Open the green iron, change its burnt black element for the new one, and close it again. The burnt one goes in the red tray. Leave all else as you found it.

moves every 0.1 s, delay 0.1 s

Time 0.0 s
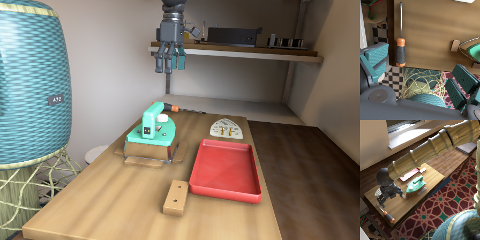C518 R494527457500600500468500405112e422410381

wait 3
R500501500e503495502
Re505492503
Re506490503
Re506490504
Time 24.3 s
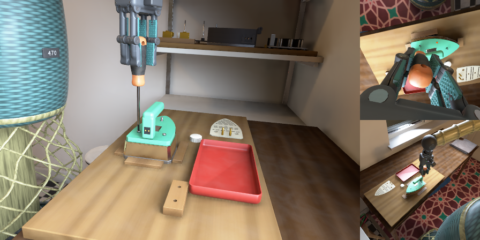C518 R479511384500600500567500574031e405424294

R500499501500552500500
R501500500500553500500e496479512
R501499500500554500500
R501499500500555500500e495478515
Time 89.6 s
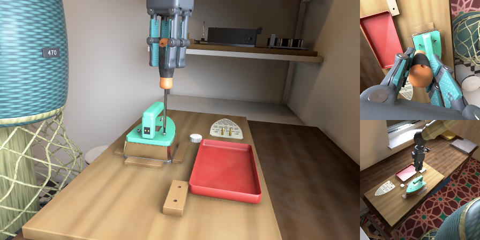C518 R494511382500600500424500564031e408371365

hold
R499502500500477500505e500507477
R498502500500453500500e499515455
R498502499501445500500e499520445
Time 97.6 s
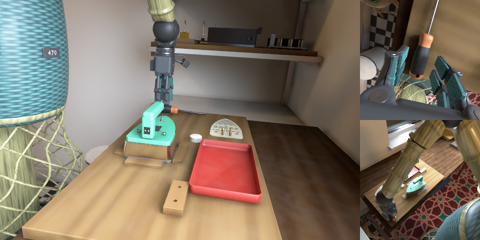C518 R488550469501600500485500401054e454400404

R500480465500521501494
R501488458500525500500
R501491456500525500500
R500492456500525500500e482485482
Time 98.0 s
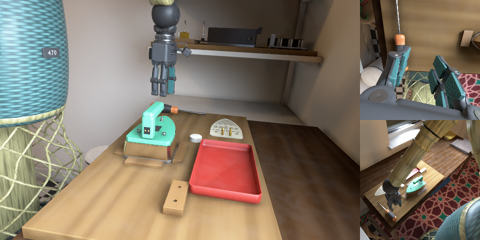C518 R488542454500600500456500410048e445391394

R500492457500526500500e482486482
R500492456499526501500e481486485
R500491457499525501500e481487487
R500491457499525500500e481487488
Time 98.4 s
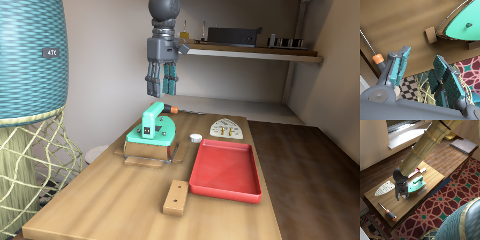C518 R488538435500600500425500434048e437384387

R501492456499525500500e482488489
R501492456499525500500e483490489
R500492457499525500500e483490489
R500491457499525500500
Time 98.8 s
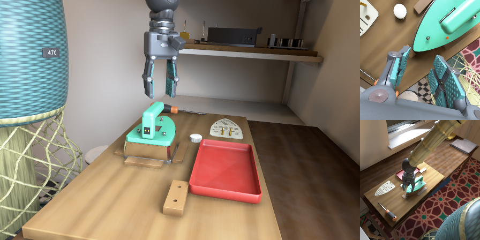C518 R488535415500600500406500467048e429379380

R500492458499525500500
R501493461499524500500
R501495465499520501500
R501499474499515500500e495499494
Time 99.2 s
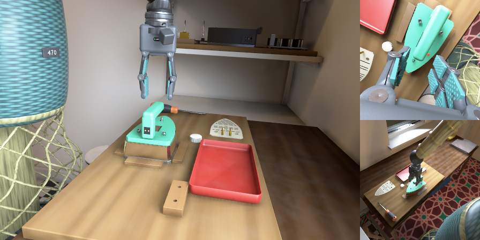C518 R488531398500600500400500503048e422376376

R500503483499510500500e499501497
R500503492500505500500e501501501
Re501500503
hold
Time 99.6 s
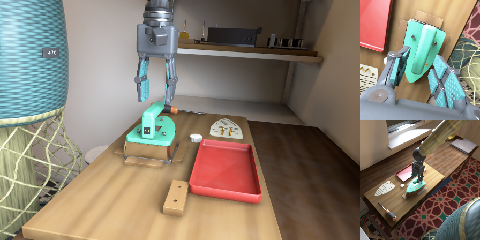C518 R488532391500600500401500516048e421376374

hold
R499507501499500500500
R499515501
R499519502
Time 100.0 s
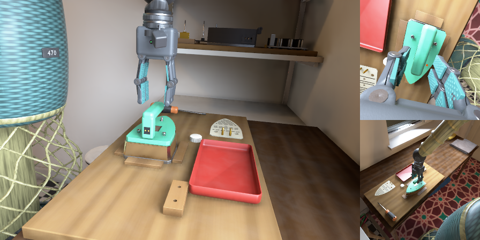C518 R488534391500600499401500516048e422376376

R500518501
R499512500e510506502
R500505500e504502500
Re501501499
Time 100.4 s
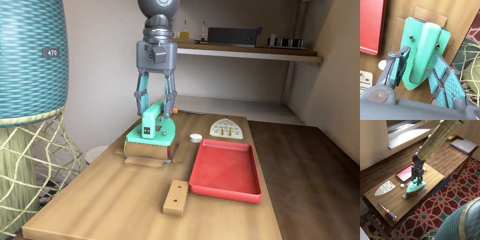C518 R488541392500600499401500516048e428379378

hold
hold
R499500500500500499460
R499500500500500499460
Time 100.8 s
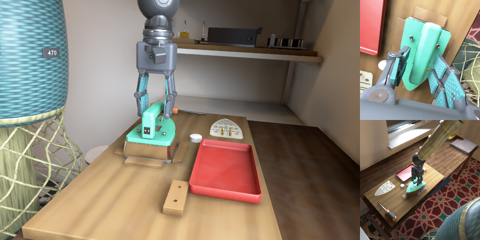C518 R488541392500600499401501516048e428380377

R500500500500500500460
R500500500500500500473
R500500500
R500496500
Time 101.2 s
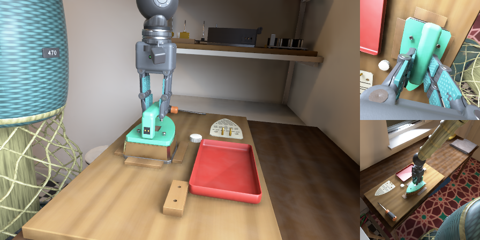C518 R487541391501600499401501516025e428379378

R500490500
R500485500
R500484501
R500489501
